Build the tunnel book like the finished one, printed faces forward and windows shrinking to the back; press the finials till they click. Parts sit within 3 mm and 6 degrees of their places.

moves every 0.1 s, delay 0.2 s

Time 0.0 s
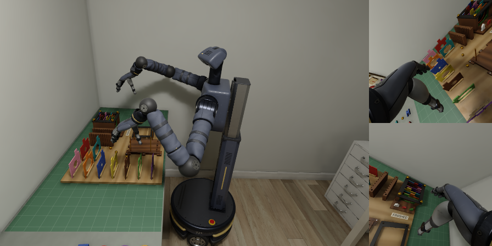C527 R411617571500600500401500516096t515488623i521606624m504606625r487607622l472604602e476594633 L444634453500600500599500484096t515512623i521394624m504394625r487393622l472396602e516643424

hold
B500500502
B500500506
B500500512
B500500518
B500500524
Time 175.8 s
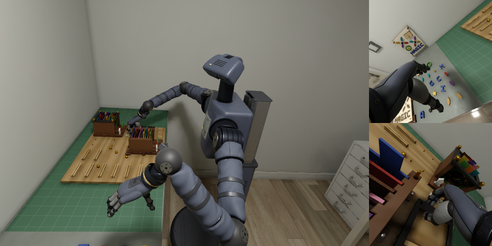C527 R425686557505600500401505490021t515525625i524561626m506563626r490540566l479539560e508616608 L471634361500600500600500506096t515512623i521394624m504394625r487393622l472396602e548643348

Rt502525492i498492496m499489495
R500499500i498490496r500500497l501500497
R500490500i498488496m499489495r500500497l501500497
R500478500r500500497
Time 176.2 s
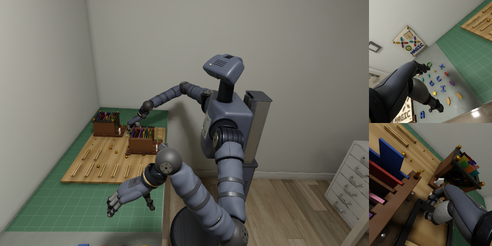C527 R425686557505600501401505490018t515529624i524561625m506561625r490540564l479539558e508616608 L471634361500600500600500505096t515512623i521394624m504394625r487393622l472396602e548643348

R500463500r500500497l500500498
R501453499r500500497l500500498
R503453496500496499500e503484503
R505459491500492499500r500501497l500501498
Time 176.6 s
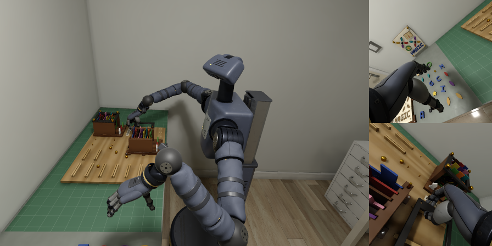C527 R425674557505600500401505490017t515528624i524561625m506561625r490540560l479540555e509613609 L471634361500600500600500505096t515512623i521394624m504394625r487393622l472396602e548643348

R508466486500488500500
R511475480500483500500
R515482474500477500500r499501499l500501498
R518488469500473500500
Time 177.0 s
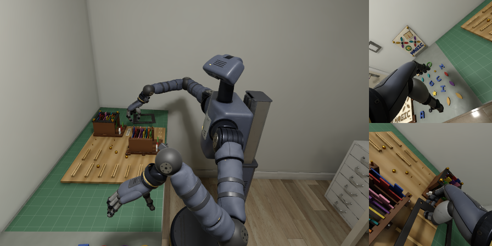C527 R428658552505600501403505476017t515528624i524561625m506561625r490541557l479540553e510608610 L471634361500600500600500506096t515512623i521394624m504394625r487393622l472396602e548643348

R519492466500471500500
R519494465500471499500r500502499
R519495465499470499500
R520497465499470500500
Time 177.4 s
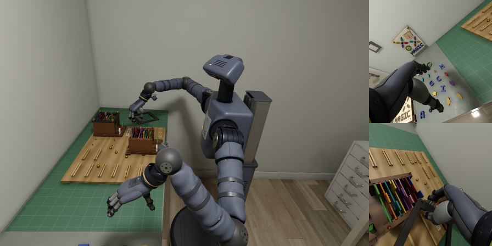C527 R436653538504600504421505439017t515528624i524561625m506561625r490541557l478541551e509607609 L471634361500600500600500506096t515512623i521394624m504394625r487393622l472396602e548643348

R520498466500470500500e482499490
R520498466500470500500e479498488
R520498465500470500500e477500485
R520498466500471499500e476502484
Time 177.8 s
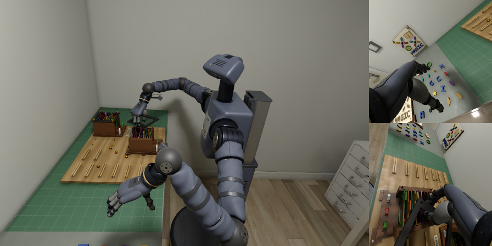C527 R445651523502600505456505410017t515528624i524561625m506561625r490543556l478541551e503607606 L471634361500600500600500505096t515512623i521394624m504394625r487393622l472396602e548643348

R517498470499474500500e478502484
R513500476499479500500e481501485
R509506485500487500500
R505511493500493500500
